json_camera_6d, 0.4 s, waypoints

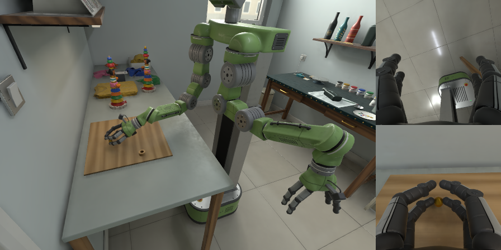R -416 73 939, -86 50 -5, -36 -53 77, 4, tips 18 -10 145, 18 10 145, -18 15 146, -18 -15 147. L 410 272 597, 4 91 41, -100 3 3, 126, tips 18 74 147, 18 -74 147, -18 -74 147, -18 74 147. Base. Camera 664, 4 -83 -56
{"right": {"position": [-0.416, 0.073, 0.939], "rotation": [-0.356, -0.683, -0.639, -0.357, -0.532, 0.768], "gripper": 0.004, "thumb": [0.018, -0.010, 0.145], "index": [0.018, 0.010, 0.145], "middle": [-0.018, 0.015, 0.146], "ring": [-0.018, -0.015, 0.147]}, "left": {"position": [0.410, 0.272, 0.597], "rotation": [-0.018, 0.412, -0.911, -0.999, 0.032, 0.034], "gripper": 0.126, "thumb": [0.018, 0.074, 0.147], "index": [0.018, -0.074, 0.147], "middle": [-0.018, -0.074, 0.147], "ring": [-0.018, 0.074, 0.147]}, "base": [0.000, 0.000, 0.000]}

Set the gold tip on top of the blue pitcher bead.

{"right": {"position": [-0.454, -0.063, 0.979], "rotation": [-0.368, -0.703, -0.608, -0.271, -0.545, 0.794], "gripper": 0.004, "thumb": [0.018, -0.010, 0.145], "index": [0.018, 0.010, 0.144], "middle": [-0.018, 0.009, 0.145], "ring": [-0.018, -0.009, 0.145]}, "left": {"position": [0.410, 0.272, 0.598], "rotation": [-0.018, 0.410, -0.912, -0.999, 0.032, 0.035], "gripper": 0.126, "thumb": [0.018, 0.074, 0.147], "index": [0.018, -0.074, 0.147], "middle": [-0.018, -0.074, 0.147], "ring": [-0.018, 0.074, 0.147]}, "base": [0.000, 0.000, 0.000]}
